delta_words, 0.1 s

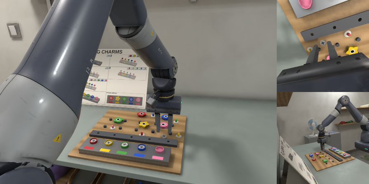R 73 374 600, 0 100 1, -96 0 27, 29. Base. Camera 417, -2 36 93, 100 5 0

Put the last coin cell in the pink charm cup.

R down 18 tipaway 0 B500500500
